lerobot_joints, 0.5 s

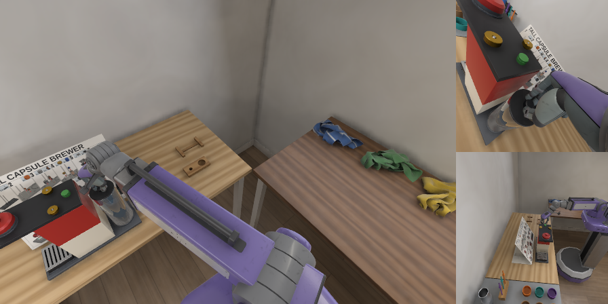R joints -23 94 28 9 -57 -14, 602 276 249, 1 1 -100, 82 57 1, 12, tips 15 33 122, 23 61 122, 4 60 123, -8 28 65, -17 31 56. Torso joints 717. Base. Camera 21 129 894, 55 -36 -75, -55 -84 0
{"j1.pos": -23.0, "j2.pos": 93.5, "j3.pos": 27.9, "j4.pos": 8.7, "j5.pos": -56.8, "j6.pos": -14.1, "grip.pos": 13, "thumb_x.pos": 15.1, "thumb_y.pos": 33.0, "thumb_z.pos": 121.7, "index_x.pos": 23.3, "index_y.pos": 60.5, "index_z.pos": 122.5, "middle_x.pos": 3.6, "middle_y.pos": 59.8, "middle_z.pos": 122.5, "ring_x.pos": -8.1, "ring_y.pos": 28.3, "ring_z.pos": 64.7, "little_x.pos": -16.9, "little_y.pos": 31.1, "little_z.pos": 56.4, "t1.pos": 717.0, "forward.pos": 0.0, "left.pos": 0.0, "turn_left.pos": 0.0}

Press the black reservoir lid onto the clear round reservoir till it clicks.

{"j1.pos": -23.0, "j2.pos": 92.7, "j3.pos": 27.6, "j4.pos": 8.7, "j5.pos": -56.0, "j6.pos": -14.2, "grip.pos": 0, "thumb_x.pos": 17.7, "thumb_y.pos": 62.0, "thumb_z.pos": 107.7, "index_x.pos": 21.1, "index_y.pos": 46.6, "index_z.pos": 118.5, "middle_x.pos": 4.8, "middle_y.pos": 44.2, "middle_z.pos": 114.9, "ring_x.pos": -8.2, "ring_y.pos": 28.4, "ring_z.pos": 63.1, "little_x.pos": -16.5, "little_y.pos": 31.1, "little_z.pos": 57.1, "t1.pos": 716.8, "forward.pos": -0.2, "left.pos": -0.3, "turn_left.pos": 0.0}
